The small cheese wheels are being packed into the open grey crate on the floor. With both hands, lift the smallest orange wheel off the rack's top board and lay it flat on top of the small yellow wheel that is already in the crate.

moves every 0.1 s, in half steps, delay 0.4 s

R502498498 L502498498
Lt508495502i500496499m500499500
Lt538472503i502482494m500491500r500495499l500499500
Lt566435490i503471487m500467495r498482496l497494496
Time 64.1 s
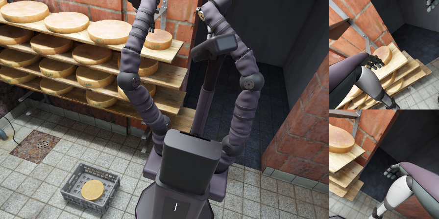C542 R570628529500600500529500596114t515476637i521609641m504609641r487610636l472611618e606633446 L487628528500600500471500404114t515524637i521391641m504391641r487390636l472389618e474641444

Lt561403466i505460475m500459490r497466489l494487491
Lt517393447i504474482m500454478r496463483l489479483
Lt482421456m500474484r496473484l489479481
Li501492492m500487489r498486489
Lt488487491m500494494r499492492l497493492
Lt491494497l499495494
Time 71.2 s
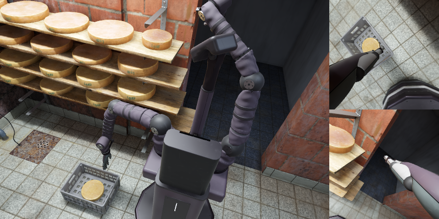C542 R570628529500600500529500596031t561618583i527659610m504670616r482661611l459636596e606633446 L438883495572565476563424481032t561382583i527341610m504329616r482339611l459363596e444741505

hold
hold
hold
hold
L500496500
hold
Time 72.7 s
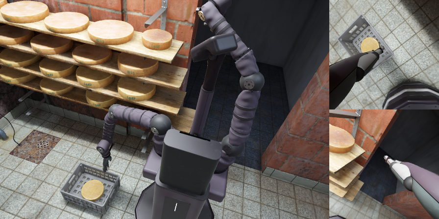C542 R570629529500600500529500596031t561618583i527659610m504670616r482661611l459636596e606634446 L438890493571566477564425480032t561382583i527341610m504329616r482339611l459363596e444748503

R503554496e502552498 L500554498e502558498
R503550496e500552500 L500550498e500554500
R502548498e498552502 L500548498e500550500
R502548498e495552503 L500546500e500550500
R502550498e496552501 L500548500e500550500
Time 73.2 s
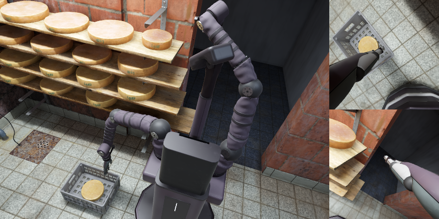C542 R570640529500600500529500596031t561618583i527659610m504670616r482661611l459636596e608645445 L438901494571566477563425480032t561382583i527341610m504329616r482339611l459363596e445760503

R503548496e495552503 L502548500e500550500
R503538496e489554508 L502538498e498540502
R503522496e489540508 L500522500e496524501
L500508500
hold
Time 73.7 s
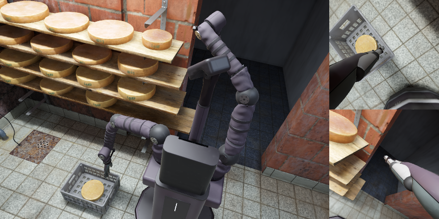C542 R570650529500600500529500596031t561618583i527659610m504670616r482661611l459636596e607654445 L438911493571566477563425480032t561382583i527341610m504329616r482339611l459363596e445769503

hold
L501512496502500500500
L499526494504500499500
L496544485510498497500
L495554475517498494500
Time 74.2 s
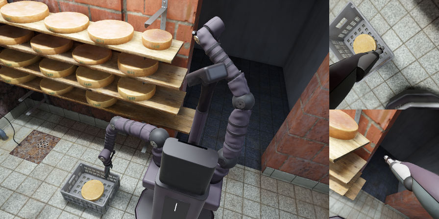C542 R570655529500600500529500596031t561618583i527659610m504670616r482661611l459636596e606661446 L438916494571566477564425480032t561382583i527341610m504329616r482339611l459363596e444774503

L493566463525498492500
L492574456532498490500
L496580459529498492500
L503578468523498495500
L519568482514498498500
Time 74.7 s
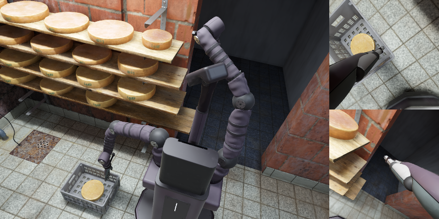C542 R570655529500600500529500596031t561618583i527659610m504670616r482661611l459636596e606661446 L438923492572566480562425477032t561382583i527341610m504329616r482339611l459363596e443781497

L533554493
L542536500
L544522504
L546508507
L546502505
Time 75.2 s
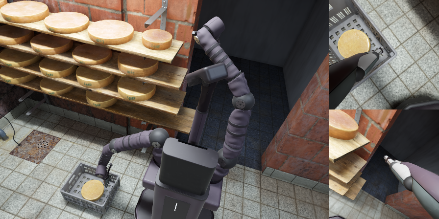C542 R570655529500600500529500596031t561618583i527659610m504670616r482661611l459636596e606661446 L439940485576564493558427464032t561382583i527341610m504329616r482339611l459363596e448804475

L548498505
L554498506
L558498506
L568498508i500499499l501502503
R502500498 L578500507i501500500
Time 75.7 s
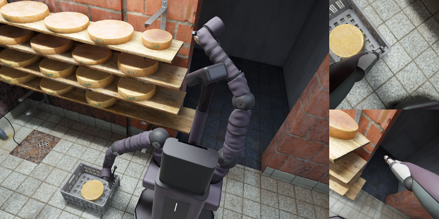C542 R570655529500600500529500596031t561618583i527659610m504670616r482661611l459636596e606661446 L447944486576565493558428463032t561382583i527341610m504329616r482339611l459363596e449804476

L584500508i501502502
L582500508
L584500508i501502501l502505506
L584500508i501502502
L582500508l502506507
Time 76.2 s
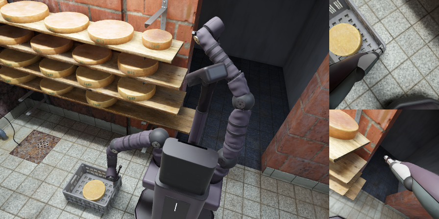C542 R570655529500600500529500596031t561618583i527659610m504670616r482661611l459636596e606661446 L457944487575566493560429463033t561382583i526338608m504329616r482339611l457360591e446800478

L582498508m501501501l503507508
L584498508i501503503
L578498507i501503504
L572498506l503506508
L562498505i501503504l503506508
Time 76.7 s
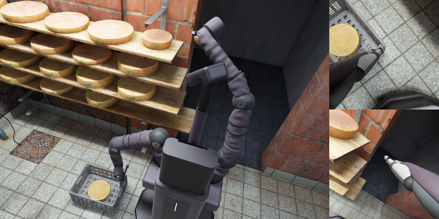C542 R570655529500600500529500596031t561618583i527659610m504670616r482661611l459636596e606661446 L470944489574566493560429463033t561382583i527339608m504329615r482338610l457361593e445799480

L550500503l504507508
L532498501i501504504l504506507
L508496499l503506507
L486486496l503506506
L469476493501500494500i501502503
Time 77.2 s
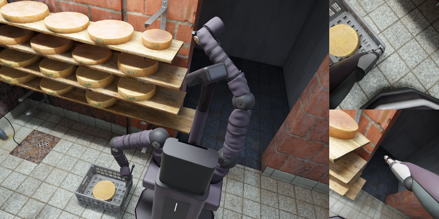C542 R570655529500600500529500596031t561618583i527659610m504670616r482661611l459636596e606661446 L481944491574567493560429464032t561382583i527340609m505330617r482339611l458363595e446799480

L459454492i500500501l502505504
L458432494i499498498l499500500
R502498498 L466416495i499498497l498495495
L478406497l497494494
L486404498
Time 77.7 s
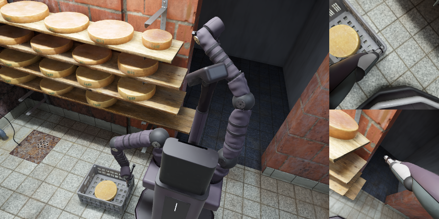C542 R570655529500600500529500596031t561618583i527659610m504670616r482661611l459636596e606661446 L481941490576565493558428463031t561382583i528343613m505330617r482339611l461370602e444796480

L492404499l499498498
L496414499
L500426500
L500442500
L500456498
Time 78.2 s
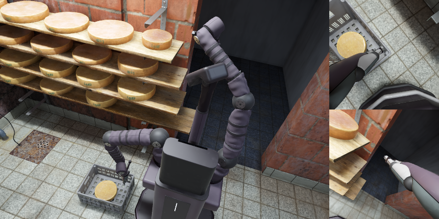C542 R570655529500600500529500596031t561618583i527659610m504670616r482661611l459636596e606661446 L475923489576565494558428463032t561382583i527341610m505330617r482339611l459365597e433778478

L500472498
hold
hold
hold
hold
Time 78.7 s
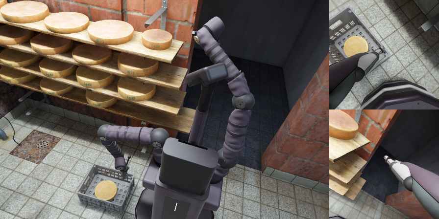C542 R570655529500600500529500596031t561618583i527659610m504670616r482661611l459636596e606661446 L474910489576565494558428463032t561382583i527341610m505330617r482339611l459364596e430768478

L500498500
R502494498e500494500 L500492500e501494506
R502482498e500482500 L500482500e501484506
R502468498e500468500 L500468500e501468504
R502454498e498456502 L500454500500500500500e500454502
R502442498e493450505 L502440500e500442502
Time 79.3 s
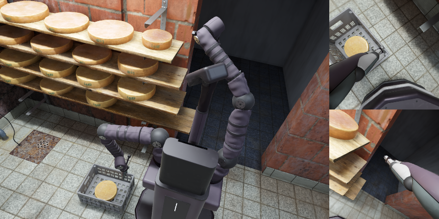C542 R570655529500600500529500596031t561618583i527659610m504670616r482661611l459636596e606661446 L474908489577564493558427463032t561382583i527341610m505330617r482339611l459364596e430766478

R502434498e489448508 L502432500e498434502
R503436496e491448507 L500436500e498438502
R503442496e495448503 L500442500e500444502
R503446496e498448502 L500446500e500446502
R502446498e498448502 L500446500e500446500
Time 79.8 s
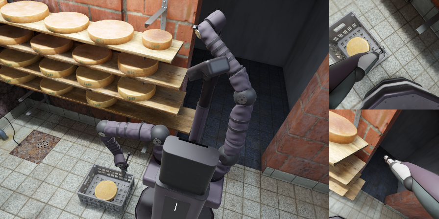C542 R570647529500600500529500596031t561618583i527659610m504670616r482661611l459636596e606654447 L474900489577564493558427463032t561382583i527341610m505330617r482339611l459364596e430759478

R502448498e500448500 L502448500e500450500
R502448498e500448500 L500448498e500450500
R502448498e500448500 L502448498e502450502
R502448498e500448500 L500448498e502448502
R502446498e498448500 L500446500e500448502
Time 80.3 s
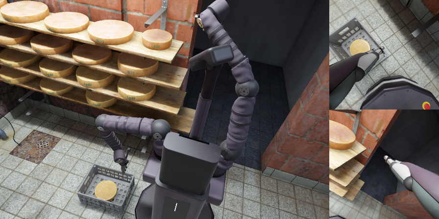C542 R570633529500600500529500596031t561618583i527659610m504670616r482661611l459636596e605641447 L474887490577564493558427463032t561382583i527341610m505330617r482339611l459364596e429744478

R502446498e498448500 L500446500e500446502
R502446498e498448500 L500444500e500446500
R502448498e500448500 L502446500e500448500
R502450498e502448498 L500450498e502450500
R502458498e509446493 L500458498e504460503
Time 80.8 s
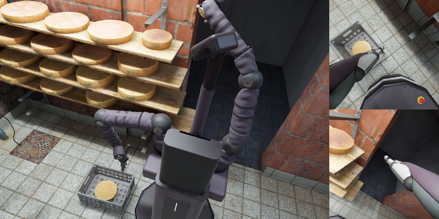C542 R570623529500600500529500596031t561618583i527659610m504670616r482661611l459636596e605632447 L474877489577564493558427464032t561382583i527341610m505330617r482339611l459364596e430735478

R503470496e511456492 L500470498e504472503
Le502484502
hold
hold
hold
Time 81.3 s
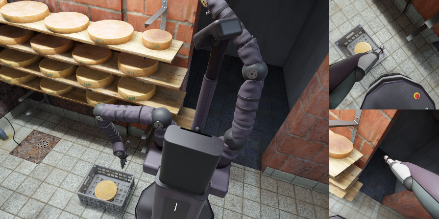C542 R570613529500600500529500596031t561618583i527659610m504670616r482661611l459636596e605620447 L474866489577564493558427464032t561382583i527341610m505330617r482339611l459364596e430724478

R502498498
L502498500
hold
R502498498 L502486500
R498498500502500502500 L500470500
R496498499501500504500 L498448500
R494498499501502506500 L496430497498498500500
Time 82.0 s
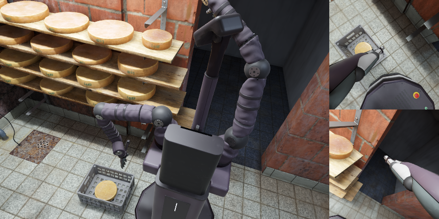C542 R570612529500600500529500596031t561618583i527659610m504670616r482661611l459636596e606617446 L474865489577564493558427463032t561382583i527341610m505330617r482339611l459364596e430723478

R492500501501502508500 L496410497
R488500502501502508500 L496390499496498499500
R486500502501502510500 L496376501496498499500
R485498504501502510500 L495368503496496499500
R485500504502502512500 L495366503
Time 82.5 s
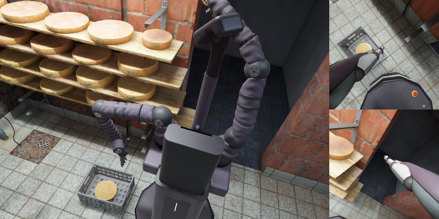C542 R569612529498600500530500596031t561618583i527659610m504670616r482661611l459636596e606617446 L474858490576564493558427464032t561382583i527341610m505330617r482339611l459364596e429716478

R485500504502502512500 L497364506
R485500504502504512500 L497364508498498498500
R485500504500504512500 L497364510496496497500
R485500506500504512500 L496364512
R485500506500502514500 L498364512
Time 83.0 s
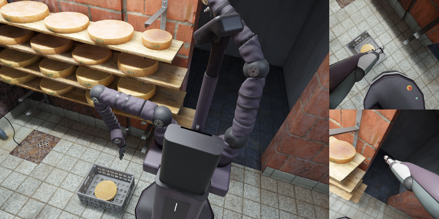C542 R564612531490600501531502595031t561618583i527659610m504670616r482661611l459636596e606617447 L472830490576565494560427467032t561382583i527341610m505330617r482339611l459364596e431684481

R487500508500502514500 L498366514498498498500
R487500506500502514500 L498366516498496498500
R485502508500504514500 L497366518
R485502508500504514500 L499364520498498498500
R485502508498504516500 L499366520499498496500
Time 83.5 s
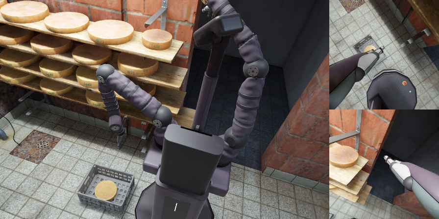C542 R561612532482598502533504594031t561618583i527659610m504670616r482661611l459636596e605618447 L472804492576564494560426470032t561382583i527341610m505330617r482339611l459364596e442660484

R487500508498504516500 L499366522497498495500
R484500510498504516500 L499366524497498495500
R484502510500504516500 L500366526498498498500
R484504510500506516500 L500368528498496498500
R486504510498506516500 L500368528
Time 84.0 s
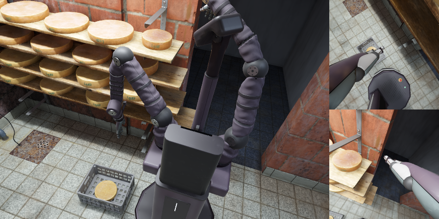C542 R556613534471596502535509593031t561618583i527659610m504670616r482661611l459636596e605618449 L471773497577563496560425472032t561382583i527341610m505330617r482339611l459364596e469630478

R486502512497506518500 L499368532499498496500e571472427
R486504516497504518500 L501370535499498496500
R486504516497504520500 L503370537501498494500
R488504516495506520500 L505370539501498496500
R488504514495506520500 L504372543501498494500
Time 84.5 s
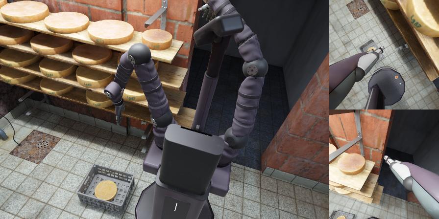C542 R552613537461592502537514592031t561618583i527659610m504670616r482661611l459636596e605618450 L471748502578562497560424475032t561382583i527341610m505330617r482339611l459364596e485620461

R488506516495506520500 L506374545
R487506518495506520500 L505374547501496494500
R487508520495506521500 L505374549501496494500
R489508521495508521500 L507376551501496494500
R489510523495508521500 L506378555503498494500
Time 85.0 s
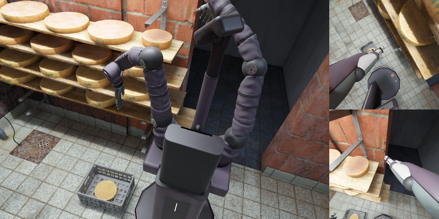C542 R548614540449586501537522590031t561618583i527659610m504670616r482661611l459636596e605619452 L471720510579561498559423476032t561382583i527341610m505330617r482339611l459364596e497617449

R488510525493508523500 L508380560503498494500
R488510527493508523500 L509382562503498492500
R488512529491508523500 L511386566503498492500
R490514531490508525500 L510388568503496492500
R490516531490510525500 L512390572503498492500
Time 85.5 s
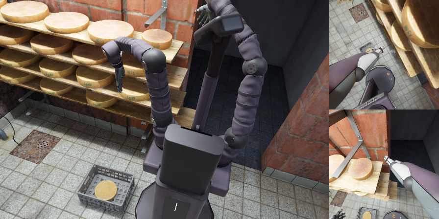C542 R544616545436577500538531587031t561618583i527659610m504670616r482661611l459636596e606619453 L472694522581558501557421477032t561382583i527341610m505330617r482339611l459364596e499617446

R491516533490510525500 L513392577503498492500
R489518537490512527500 L514396583505498491500
R488522541488512527500 L514402585505498491500
R488526543488512529500 L515408591507498491500
R487528547486514528500 L517412595508498489500
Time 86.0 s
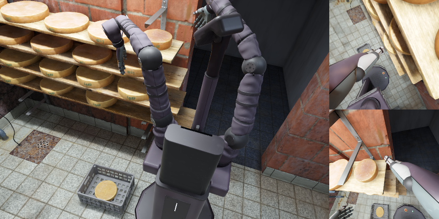C542 R541618552424565499536544582031t561618583i527659610m504670616r482661611l459636596e607620457 L474669536584554504554419477032t561382583i527341610m505330617r482339611l459364596e495617451

R487532549486516528500 L518420598508498489500
R484536552486516528500 L520430600508498489500
R483536550486514526500 L517446593508500489500
R483534546487512522500 L516460583508500489500
R486528538489512519500 L514472569507500491500
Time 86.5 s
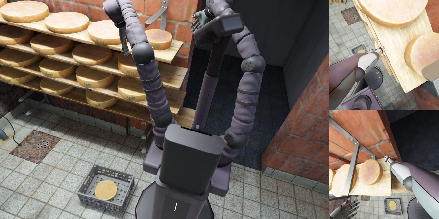C542 R537622561412548502533558575031t561618583i527659610m504670616r482661611l459636596e608622461 L476649556587549506549417475032t561382583i527341610m505330617r482339611l459364596e486620466

R490522529492510513500 L511482552507500493500
R494514515495506509500 L508490531
R497506506 L506494513
hold
hold
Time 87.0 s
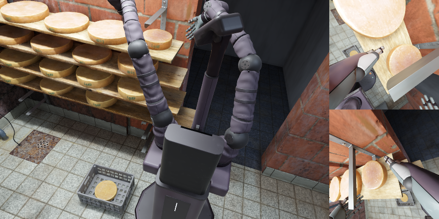C542 R532630574405531507528571564031t561618583i527659610m504670616r482661611l459636596e607626468 L480637577590542509543415470032t561382583i527341610m505330617r482339611l459364596e480628487

hold
hold
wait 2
R503496492 L503498494
hold
hold
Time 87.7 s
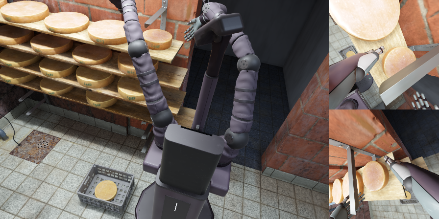C542 R531631575404528508527573562031t561618583i527659610m504670616r482661611l459636596e607626469 L481636580591541510542415469032t561382583i527341610m505330617r482339611l459364596e480629490

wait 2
R499504504497502504500 L503498507502500498500
R494512513495504505500 L507498519503500496500
R486522526493508509500 L509500536505502495500
R479532535490510511500 L511502548507502495500
R472538540490512513500 L512510554507502493500
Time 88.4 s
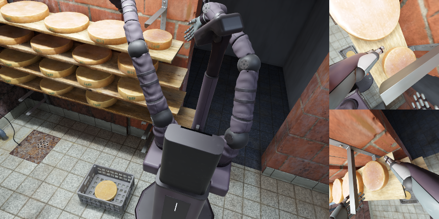C542 R531631575404528509527574562031t561618583i527659610m504670616r482661611l459636596e607626469 L481636580591541510542415469032t561382583i527341610m505330617r482339611l459364596e480629489

R468540542490512513500 L513520552507502493500
R466540540491510509500 L510530546507504493500
R464538537491508507500 L509534538507504495500
R465534529493506503500 L506534527
R469526522 L508530517502500498500
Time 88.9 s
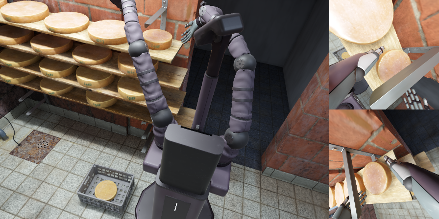C542 R527637582403522513525579556031t561618583i527659610m504670616r482661611l459636596e604629473 L482637589592537510538414465032t561382583i527341610m505330617r482339611l459364596e479633497

R468512512499502504500 L521518505503500496500
R463502503499498506500 L535506497503502496500
R458494498501496508500 L546496492501502492500e497488481
R456492498501494510500 L548492493499504490500e498492488
R460492498501494510500 L543492494500504488500
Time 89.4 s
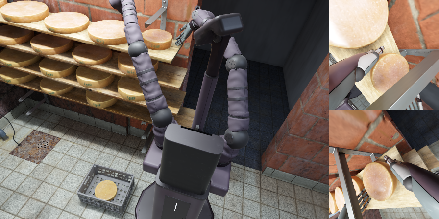C542 R519644590403519516525583550031t561618583i527659610m504670616r482661611l459636596e597635481 L484644597594533509534414461032t561382583i527341610m505330617r482339611l459364596e478637501

R460492496500492512500i500500499m501498503 L543494494500506488500m499504504
R460494494502492512500i501499501m502494508 L541496496500508486500i500502503m499505506
R463496493502490514500i501497504m502492511r500496505 L539496495i499505507m499508510r499504506
Ri501496505 Li499507509m499511514r499505507
Rm502490514 Li500508510m499513516r500508510
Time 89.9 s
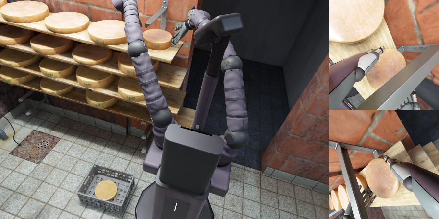C542 R513643591403516515522584550036t561618583i527663606m503677608r481666605l459636596e592638484 L490644596595531509532414461037t561382583i527337604m505323608r482334605l459364596e478634497

Ri500492509m503490513r500493510 L531498496498508484500i500507509m499514517r500511513
Ri500493508m503487516r500491511 Li500508510m500514517r500511512
Ri500490511m502486517r500489513 L533496497i500508510m500515517r500512513
Ri499491511m502486517r500487515 Li500509511m500515518r501513513
Ri499491511m502486516 Li500510512m500514516r500509509
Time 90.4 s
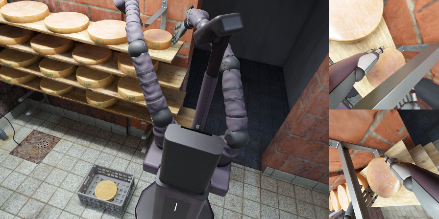C542 R511643592403517516523583551039t561618583i527665603m503679605r482668602l459636596e591638484 L491644596594532509533414461038t561382583i527335603m504322607r481334605l459364596e479633496

R466494485i499493508m502485516r499488513 Li500510511m500515516r501513512
Ri499492509m502485516r499487514 Li500510511m500514515r501508506
Ri498492508m502485516r499486514 Li501511511m500515516r501510508
R462490484i498493508m502486514r499486514 L537492495i501510511m500517518r501506505
R462488484m503487513r500486514 L537490495i501511511m501518518r502506505
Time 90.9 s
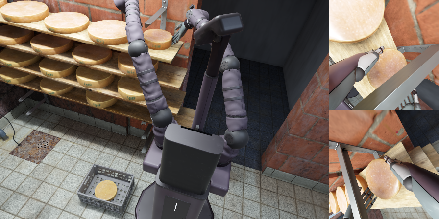C542 R513643592403519517525583550034t561618583i528661608m504675611r482664607l459636596e591638484 L491644596594533510534414462035t561382583i527338607m504325612r481337610l459364596e479633496

R462482484m503488512 L537484495i501512512m501519519r502506506
R464478485m504487513r501485515 L537480495i501513513
R464470485m504488512r501485516 L537472495m501521521r502507507
R464466483r502484516 L537466493r502507508
R466462483i501492509m505487513r503483518 L537464493i501513514m501523522r503507509
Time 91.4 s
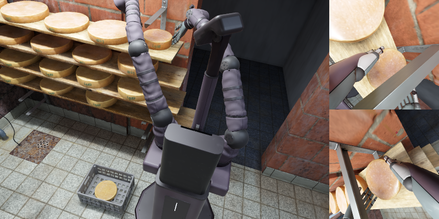C542 R513643592403519517525583550034t561618583i527660609m503675611r481663608l459636596e591638484 L491644596594533510534414462035t561382583i527338607m504325611r481338608l459364596e479633496

R468464483505488519500m505486515r503482519 L535466493i501514514m501524523r503507509
R468468483i502491509m506485516r504481519 L533470495i501514515
R468474485m506484517r504480520 L533476497i502514515m502525523r503508509
R468478485i502491510m505484517r505480520 L533480497504510484500i502514514m502525524r504508509
Ri502491510m505484517r504481518 Lm502526524r504508509
